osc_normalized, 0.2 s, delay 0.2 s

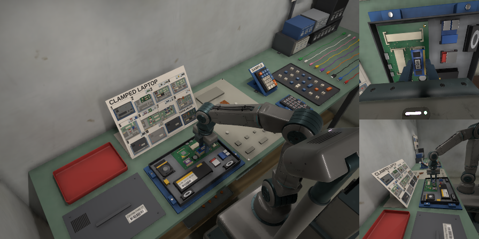R 393 132 54, 0 0 -100, -100 -6 1, 29. Base. Camera -131 597 986, 58 -37 -73, -56 -83 -2

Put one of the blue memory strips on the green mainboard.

[-0.003, 0.000, -0.005, 0.000, 0.000, 0.000, 1.00, 0.000, 0.000, 0.000]
